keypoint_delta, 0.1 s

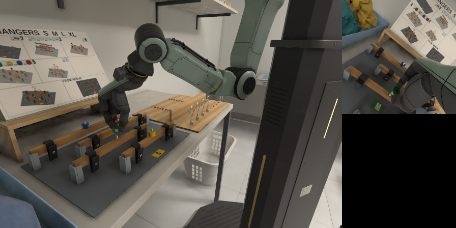R -158 234 518, 2 100 1, -85 1 52, 7, tips 20 39 148, 21 77 149, 8 53 79, -13 50 71. Base. Camera 346, 1 36 93, 100 -2 0

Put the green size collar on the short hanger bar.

R500506500494500503505500496t500503499i500496499m500500500r500501499 B500500500
